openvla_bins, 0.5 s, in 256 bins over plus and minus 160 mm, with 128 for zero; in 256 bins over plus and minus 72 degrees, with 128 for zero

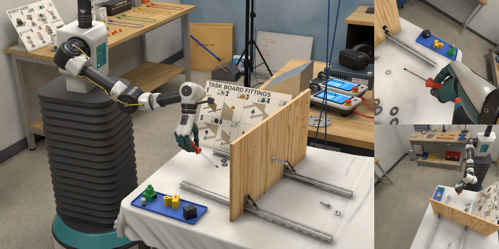R 29 91 2062, 31 83 47, -53 56 -64, 16, tips 14 29 124, 16 61 125, 4 58 125, -13 55 120, -27 55 109. Base. Camera 1853, -3 -90 -44

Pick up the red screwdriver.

104 134 95 151 142 105 2 128 128 128 128 128 128 128 128 128 128 129 129 128 128 128 128 128 128
